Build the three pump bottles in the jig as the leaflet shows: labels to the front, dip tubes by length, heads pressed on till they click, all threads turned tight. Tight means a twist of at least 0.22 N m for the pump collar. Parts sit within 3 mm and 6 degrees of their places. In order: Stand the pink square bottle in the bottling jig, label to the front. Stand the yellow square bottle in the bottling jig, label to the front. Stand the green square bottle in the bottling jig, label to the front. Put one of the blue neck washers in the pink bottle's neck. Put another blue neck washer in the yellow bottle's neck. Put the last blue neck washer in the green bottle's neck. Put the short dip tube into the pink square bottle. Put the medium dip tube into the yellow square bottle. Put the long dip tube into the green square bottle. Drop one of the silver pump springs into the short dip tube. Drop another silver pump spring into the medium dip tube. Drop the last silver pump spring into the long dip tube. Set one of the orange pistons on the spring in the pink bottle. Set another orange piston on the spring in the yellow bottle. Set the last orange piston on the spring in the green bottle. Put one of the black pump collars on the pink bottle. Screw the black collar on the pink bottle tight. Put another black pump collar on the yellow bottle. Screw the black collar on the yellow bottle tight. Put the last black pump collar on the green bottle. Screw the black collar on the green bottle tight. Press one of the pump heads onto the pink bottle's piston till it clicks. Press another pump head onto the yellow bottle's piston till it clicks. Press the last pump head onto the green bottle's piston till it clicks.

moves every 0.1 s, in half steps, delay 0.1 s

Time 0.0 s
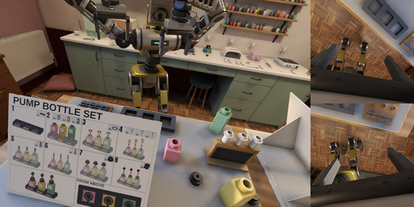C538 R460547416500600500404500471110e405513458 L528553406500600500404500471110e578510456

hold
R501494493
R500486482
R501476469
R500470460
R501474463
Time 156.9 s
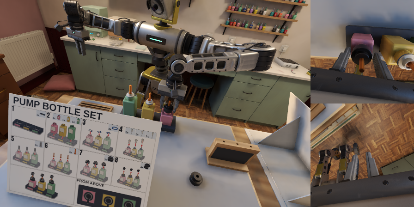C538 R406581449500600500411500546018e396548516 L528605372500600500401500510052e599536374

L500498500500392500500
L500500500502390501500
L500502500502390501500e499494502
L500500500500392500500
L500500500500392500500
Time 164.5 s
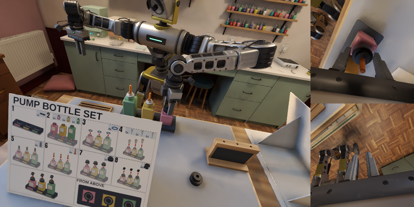C538 R406581449500600500411500546018e396548516 L528605372500600500537500407052e598534374

L500500500500392500500
L500500500500392500500e499492502
L500500500500392500500
L500500500500390500500
L500500500500390500500
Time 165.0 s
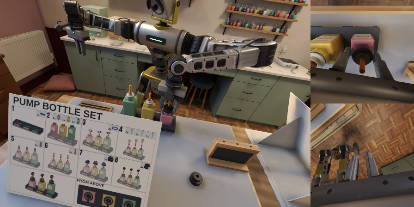C538 R406581449500600500411500546018e396548516 L528605372500600500599500484052e598533375

L500500500500400500500e497492500
L500500500500438500500
L500500500500478500500
L500500500
hold
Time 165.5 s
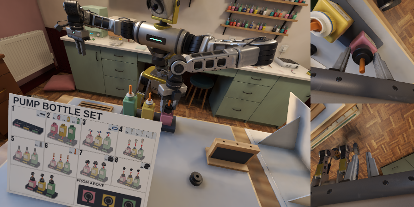C538 R406581449500600500411500546018e396548516 L528605372500600500591500542052e598532375

L500500500500500500486
hold
hold
hold
L500500500500508500500
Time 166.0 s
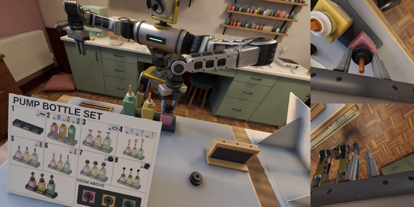C538 R406581449500600500411500546018e396548516 L528605372500600500591500542042e598532375

L500500500500546500495
L500500500500586500500
L500500500500604500500e497500500
L500500500500608500500
L498500499500610500500
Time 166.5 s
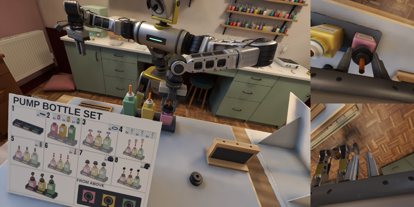C538 R406581449500600500411500546018e396548516 L528605372500600500595500469042e598533375

L498500499500610500500
L500500500499608502500e502502501
L499500502499608502500
L499500502499610502500
L498500499502610501500
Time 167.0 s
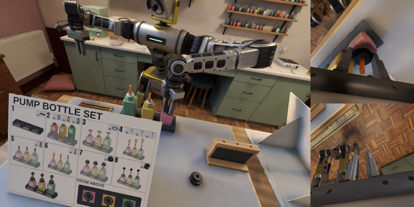C538 R406581449500600500411500546018e396548516 L528606372500600499522499402042e598534374

L500502500502608501500e500502500
L500502500500608500500
L500500500500610500500
L498500499500610500500
L498502499499608502500e502500501
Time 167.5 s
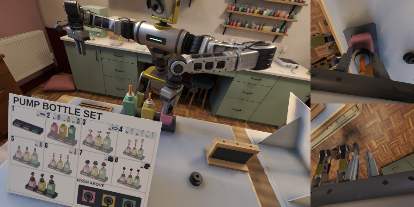C538 R406581449500600500411500546018e396548516 L528606372501600500428501431042e599536374

L498502499499608502500
L498500499499608502500
L498500499499608502500
L497500500499610502500e500500500
L497500500500610500500
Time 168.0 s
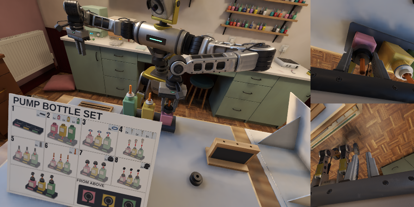C538 R406581449500600500411500546018e396548516 L528606372501600500403501526042e599536374

L497500500502608501500
L497500500502608501500e507502501
L499500502500610503500
L499500502500602503500
L499500502502562501500
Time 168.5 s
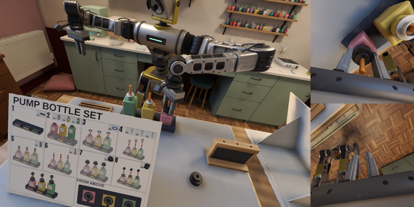C538 R406581449500600500411500546018e396548516 L528606372500600500470500595042e599538374

L500500500500522500500
hold
hold
L499500502502500501510
hold
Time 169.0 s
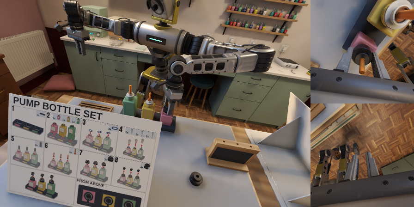C538 R406581449500600500411500546018e396548516 L528606372500600500480500598052e599538374

hold
hold
L501500498500492500500
L501500498500450500500e499490502
L500500500500408500500
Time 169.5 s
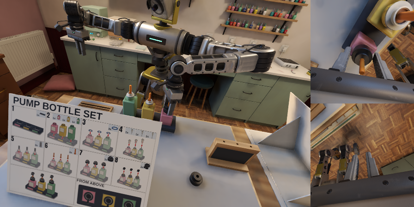C538 R406581449500600500411500546018e396548516 L528606372500600500464500593052e599537374

L499500502500388500500
L500500500500384500500
L500500500500384500500e497494500
L500500500500384500500
L500500500500384500500
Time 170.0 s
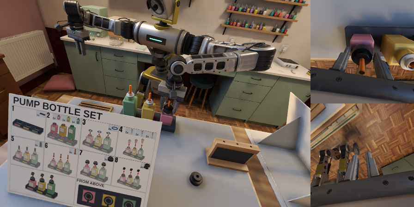C538 R406581449500600500411500546018e396548516 L528606372500600500401500513052e599536374

L500500500500384500500e500496500
L500500500500382500500
L500500500500382500500
L500500500502384501500e499496502
L500500500500384500500
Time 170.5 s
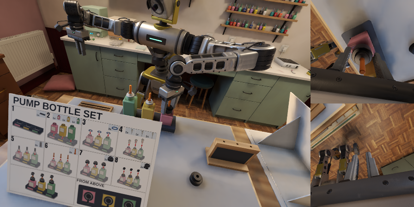C538 R406581449500600500411500546018e396548516 L528606372500600500435500424052e598536374

L500500500500384500500
L500500500500384500500e502494501
L500500500500384500500
L500500500500384500500
L500500500500384500500e502494501
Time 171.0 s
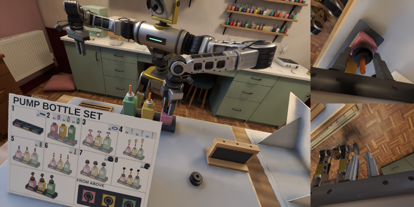C538 R406581449500600500411500546018e396548516 L528606372500600500548500412052e598535374

L500500500500382500500
L500500500500382500500
L500500500500392500500e499490502
L500500500500434500500
L500500500498476499485
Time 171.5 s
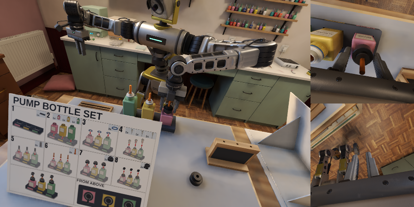C538 R406581449500600500411500546018e396548516 L528606372500600500599500488052e598533375

hold
hold
hold
L500500500500510500500
L500500500500550500491
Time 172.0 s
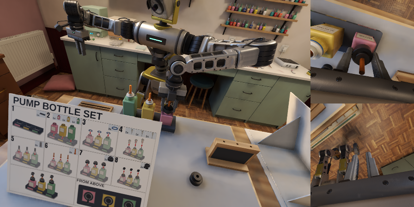C538 R406581449500600500411500546018e396548516 L528606372500600500599500487043e598533375

L500500500500592500500
L500500500500612500500
L500500500500618500500e500502500
L499502502500618500500
L497500500500616500500
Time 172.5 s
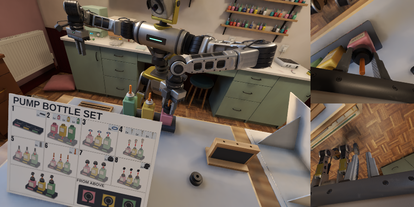C538 R406581449500600500411500546018e396548516 L528606372500600500543499410043e598534374

L498500499502616501500
L498502499502618501500e500504500
L500500500500618500500
L499500502499618502500
L500500500500616503500e503502503
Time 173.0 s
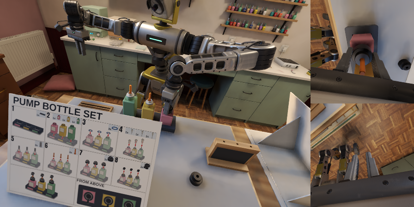C538 R406581449500600500411500546018e396548516 L528606372501600500438500421043e598536374

L498500499502616501500
L498500499500618500500
L497500500499618502500e500502500
L499500502500618503500
L497500500502612501500
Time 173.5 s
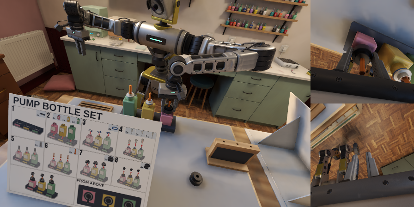C538 R406581449500600500411500546018e396548516 L528606372501600500402501520043e599536374

L497500500502588501500
L497500500500562503500e502498501
L497500500500552503500
L499500502500548500500
L499500502500530500500
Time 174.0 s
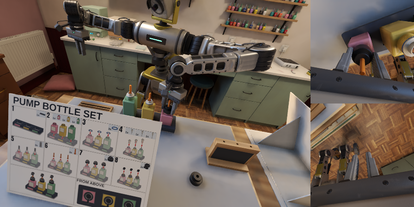C538 R406581449500600500411500546018e396548516 L528606372500600500430500572043e599537374

hold
hold
L499500502502504501510
hold
hold
L500500500500502500500
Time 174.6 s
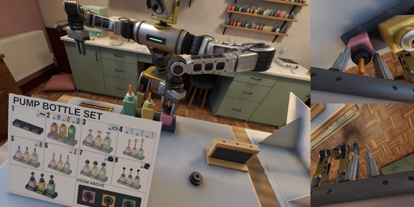C538 R406581449500600500411500546018e396548516 L528606372500600500433500575052e599537374

hold
hold
L500478500
L500452500
L501424498500498500500
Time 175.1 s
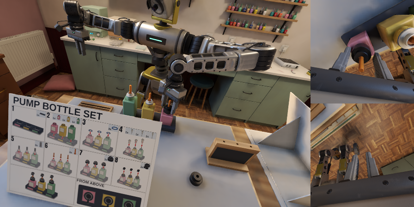C538 R406581449500600500411500546018e396548516 L528603372500600500434500575052e599536374

L502410491500490500505
L506438463500460500500e502474510
L510480434500426500500e502490504
L513510418500408500500e498502499
L514524414500402500500e494506495
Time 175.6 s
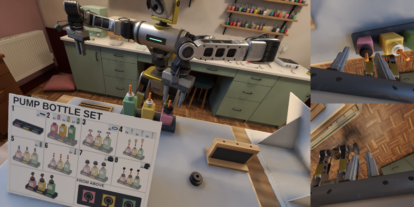C538 R406581449500600500411500546018e396548516 L530589360500600500407500536057e600531376

L517528414500402500500e492508493
L519530415498402499500e487508491
L523530416498402499500e487508491
L526528419500402500500
L532528421500402500500
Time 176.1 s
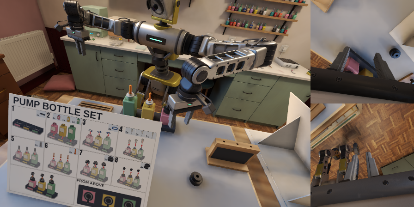C538 R406581449500600500411500546018e396548516 L536597337500600501416500446057e597534374

L538528424498402499500
L542528425497402500500
L544528426497402500500e484508491
L546530426500404500500
L544534429500406500500
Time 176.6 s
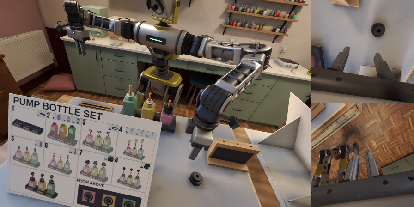C538 R406581449500600500411500546018e396548516 L548605316500600501494501400057e592537371

L537552442498424499500
L527564460498446499500
L516558479498470499500
L505542491497488500500
L500522497
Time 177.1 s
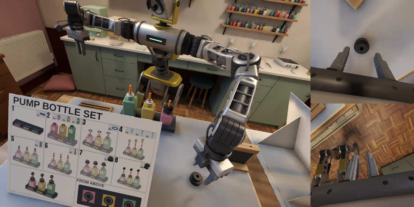C538 R406581449500600500411500546018e396548516 L554619307500600500538500408057e587545368

hold
L500500500
hold
L500502500
L499512504
L498526506
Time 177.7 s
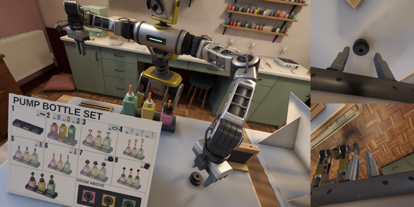C538 R406581449500600500411500546018e396548516 L554621307500600499538499408057e587546368

L499536504
L499538502
L499532502
L500524500
L500514500
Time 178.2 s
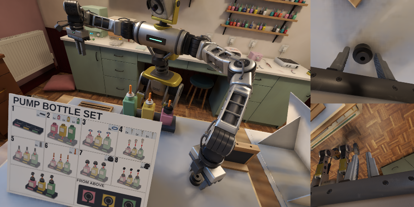C538 R406581449500600500411500546018e396548516 L554630307500600500538500408057e586550367

hold
hold
L500498500502500501482
hold
hold
hold
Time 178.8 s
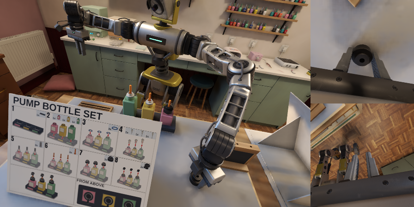C538 R406581449500600500411500546018e396548516 L554630307500600500538500408043e585550367

hold
L500500500500500500494
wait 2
L499480504498498499500
L495456512500494500500
L484442536500476500500e528452511
L471440563500458500500e539448519
L464440583501446498500e545458524
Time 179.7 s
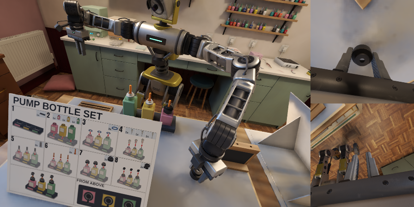C538 R406581448500600500411500546018e396548516 L551621313500600499550500413043e592542370

L459444592503440500500e542478521
L455444594502438501500
L453444592502438501500
L449444588503438500500
L445444587501438498500
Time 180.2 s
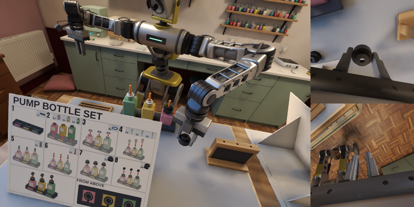C538 R406581449500600500411500546018e396548516 L539605337500600500588500453043e600535375

L439444585501438498500
L437444580502438501500e469456499
L433444577502438501500
L430444577502436501500
L428444575502436501500
